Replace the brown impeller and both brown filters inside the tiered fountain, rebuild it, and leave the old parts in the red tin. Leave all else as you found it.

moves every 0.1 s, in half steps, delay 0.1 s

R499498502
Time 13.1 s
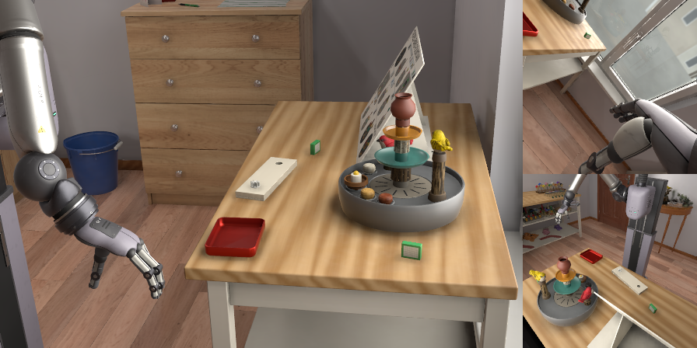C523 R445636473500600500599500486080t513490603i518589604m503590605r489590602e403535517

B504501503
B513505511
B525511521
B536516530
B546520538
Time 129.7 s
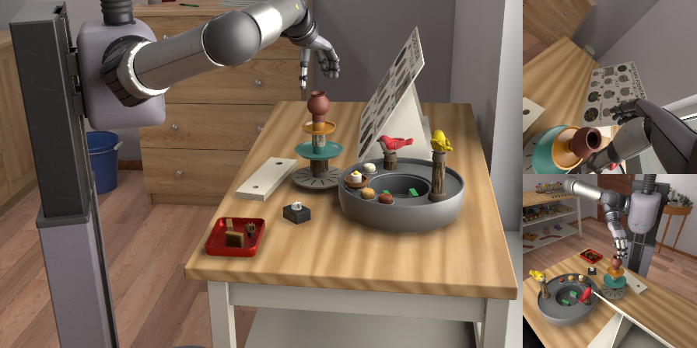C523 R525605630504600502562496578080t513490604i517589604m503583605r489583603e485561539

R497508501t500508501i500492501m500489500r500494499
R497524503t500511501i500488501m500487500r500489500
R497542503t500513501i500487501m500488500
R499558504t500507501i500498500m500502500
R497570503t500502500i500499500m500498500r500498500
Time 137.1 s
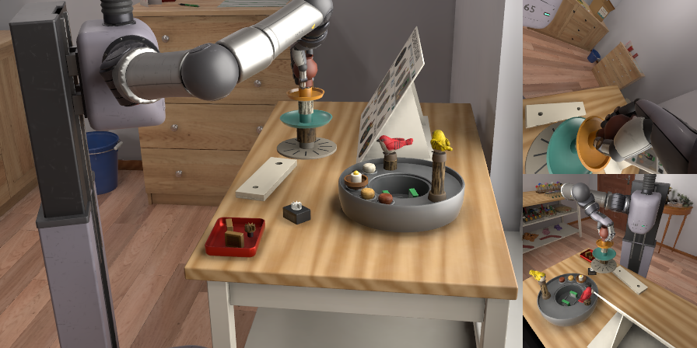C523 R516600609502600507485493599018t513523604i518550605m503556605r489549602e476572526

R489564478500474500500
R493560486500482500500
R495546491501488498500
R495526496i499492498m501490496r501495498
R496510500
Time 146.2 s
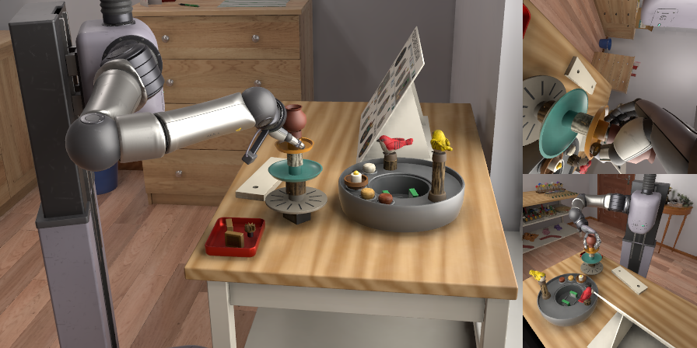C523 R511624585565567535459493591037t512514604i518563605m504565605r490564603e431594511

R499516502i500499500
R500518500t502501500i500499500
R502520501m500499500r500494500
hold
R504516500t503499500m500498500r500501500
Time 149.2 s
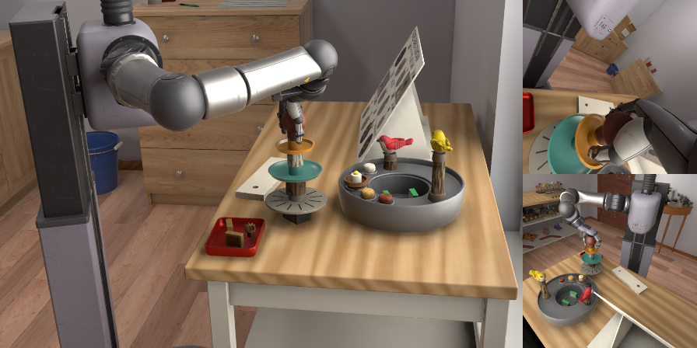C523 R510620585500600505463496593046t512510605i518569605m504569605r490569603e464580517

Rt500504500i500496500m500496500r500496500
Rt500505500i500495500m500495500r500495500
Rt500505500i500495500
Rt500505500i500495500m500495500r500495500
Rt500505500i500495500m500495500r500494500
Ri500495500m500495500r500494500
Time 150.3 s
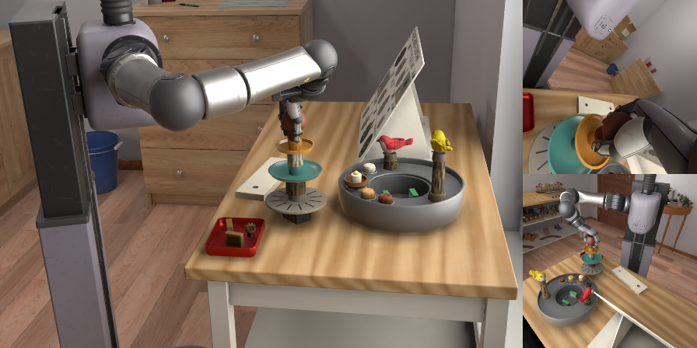C523 R510620585500600505463496593027t513518605i518557606m503559606r490554603e464580517

Rt502522494i499490497m500494498
Rt502519494m500493497
Rt501512497i499494498m500494498r500499500
hold
Rt500511497
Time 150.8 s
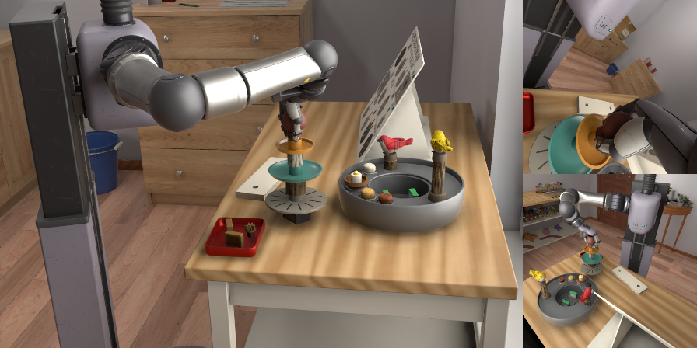C523 R510620585500600505463496593021t513523604i517556605m503558605r490553602e464581517

Ri500493499
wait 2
R499494502
R499490502
R499484502
R499480502t499514496i500492498m501493498
R499480502t500516496i500491498
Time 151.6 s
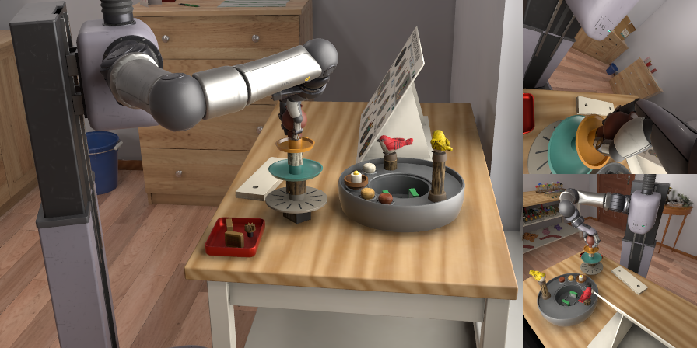C523 R510619585500600505463496593022t513522604i518556605m503558605r490553602e464580517

R499482502t500518495i500490497m501492498
R499484502
Rm500492497
hold
hold
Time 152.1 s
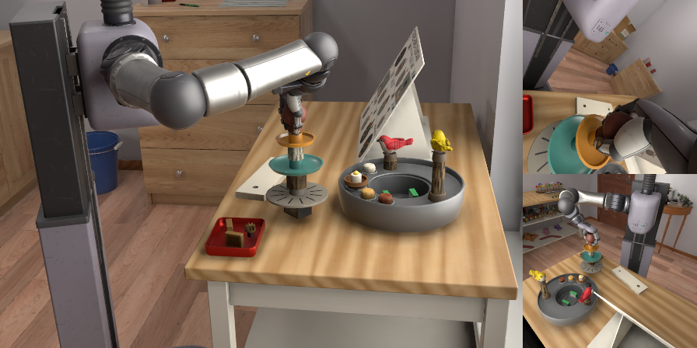C523 R510616585500600505463496593021t513523604i518555605m504558605r490553602e464580518

hold
hold
R497496503
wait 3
R504488500500504500500
R515480495500510500500
R530468490500520500500
R543458485500530500500
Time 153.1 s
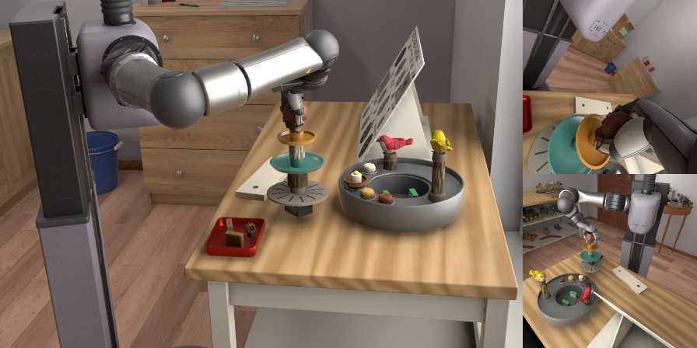C523 R511615584500600505465495593021t513523604i518555604m504558605r490553602e464580518

R552448482500538500500
R558442478501542498500
R561438477501544498500
R563436478503544499500
R560438479503542499500
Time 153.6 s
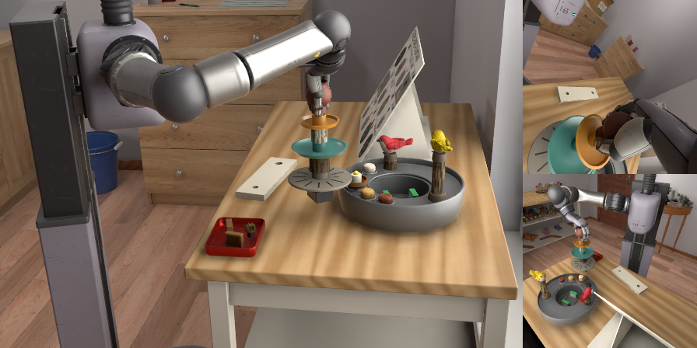C523 R522606580501600505490495599021t513523604i518555604m504558605r490553602e465577518

R555444481500538500500
R543454485500532500500e510496506
R530466489500524500500e510498506
R517480494e504502501
R507488499e500500500
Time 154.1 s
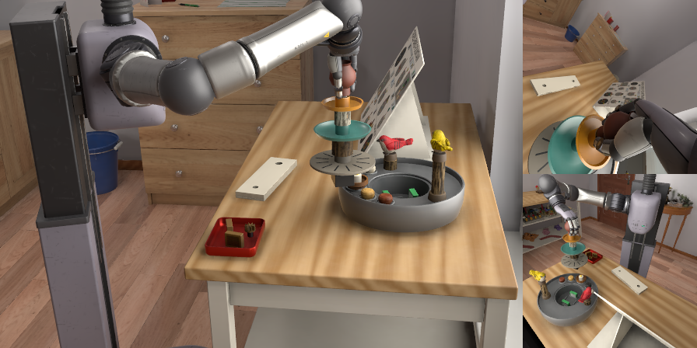C523 R533595576502600506517494598021t513523604i518554604m504558605r490553602e467575520

Re498500499
hold
hold
hold
hold
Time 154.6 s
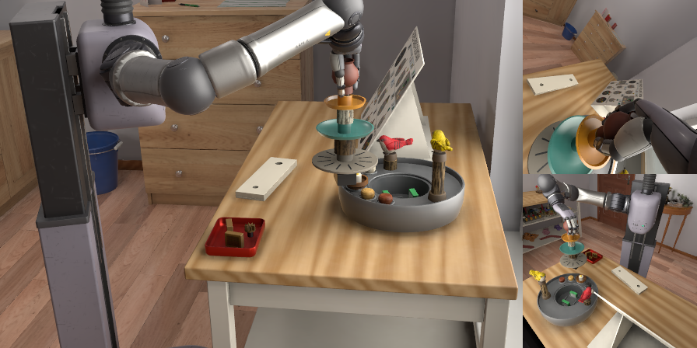C523 R534595576502600506518494598021t513523604i518554604m504558605r490553602e468575520

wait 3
R506496507t501518495i499492498m500491497
R516496513
R533498524
R547498534
R557498540
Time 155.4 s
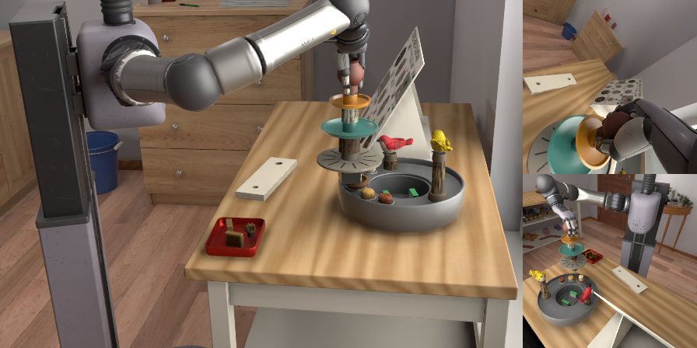C523 R537595577502600506518494598021t513523604i518555605m503558605r490553602e470574522

R564498543499502497500
R569498547
R571498548
R571498548
R569498547500502500500
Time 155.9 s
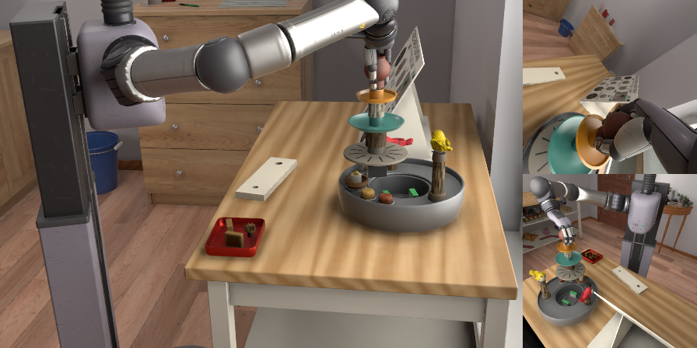C523 R551596586503600505519494598021t513523604i518555605m503558605r490553602e482570532

R563498543
R552502536
R535512525
R520524515
R509534506
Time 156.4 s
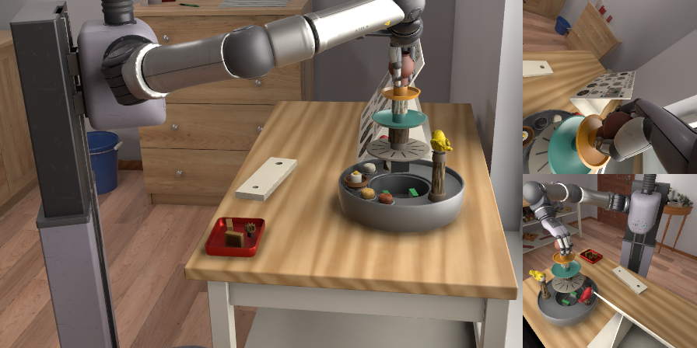C523 R564598594502600505519494598021t513523604i518555605m503558605r490553602e492568545

R502536501
R500538500
R500538500t501517495m501490496
R500534500
R498528499
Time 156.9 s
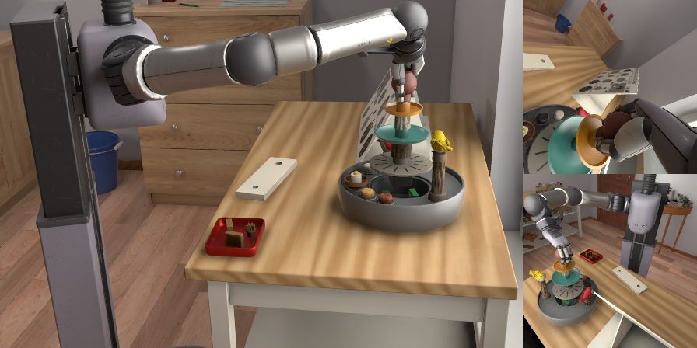C523 R566606594502600505520494598021t513523604i518555605m504558605r490553602e493571545

R498516499
hold
hold
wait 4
R495492502
hold
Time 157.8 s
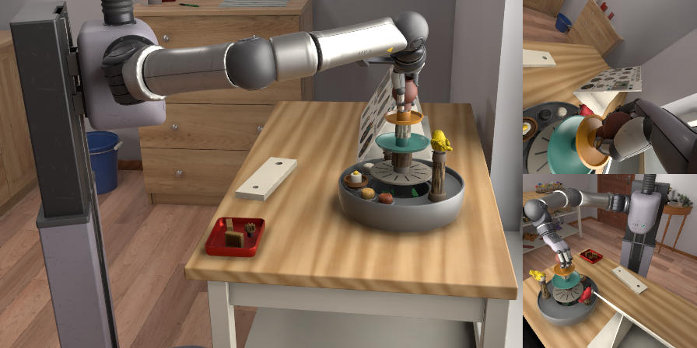C523 R566610593503600505520494598021t513523604i518555605m504558605r490553602e493573544

hold
hold
hold
R500500504500498500500
R501506507497496501500
R501514509497496503500
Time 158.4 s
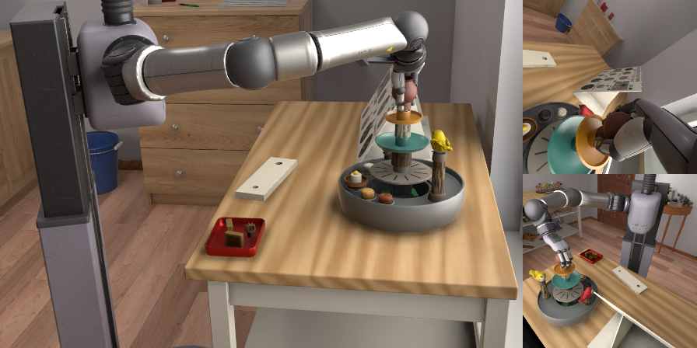C523 R566610594502600505519494598021t513523604i518555605m504558605r490553602e493573544

R501518507494498504500e509512515
R500520504
R500520504497500503500
R499516504
R499510504497500501500
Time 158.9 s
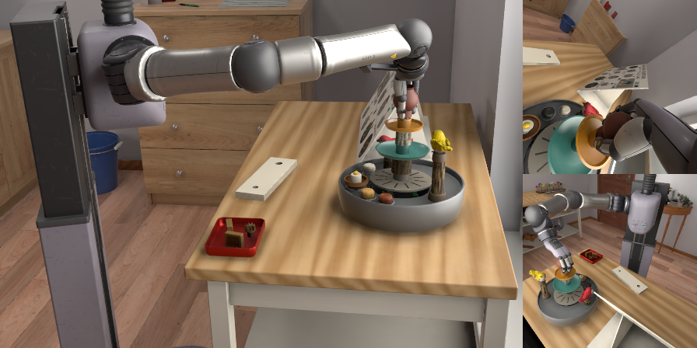C523 R566614594500600503518497598021t513523604i518555605m504558605r490553602e495575547

R500504506
R501500507
R503496510500498500500
R503496510500494500500
R501494507501492498500
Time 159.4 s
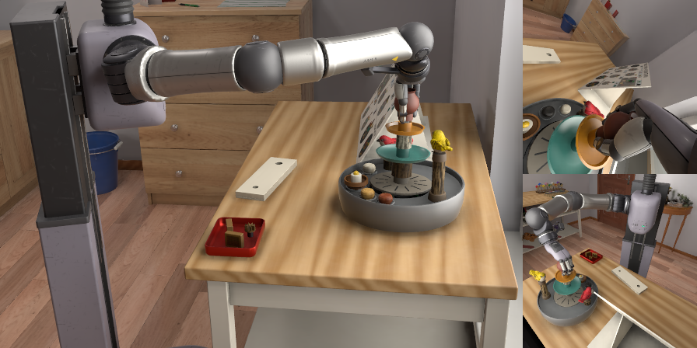C523 R567616595499600502518498598021t513523604i518555605m504558605r490553602e496576549

R500494506503490499500
R499494504503492497500
R496494500504496495500
R494494498504504495500
R493496497504512495500
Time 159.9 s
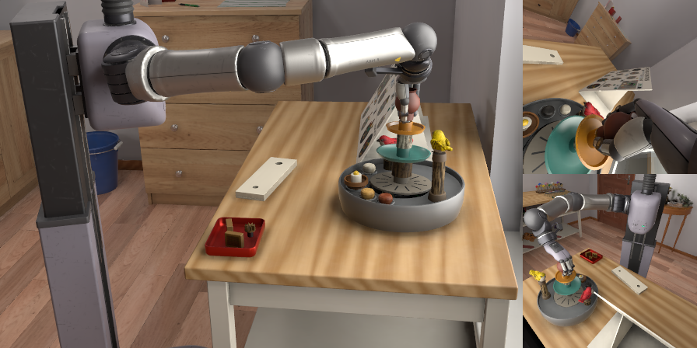C523 R568616596500600503513497599021t513522604i518555605m504557605r490553602e497576550

R492496499503516497500
R492496499503516497500
R493496497503510497500
R491496496503500497500
R491498494503494499500
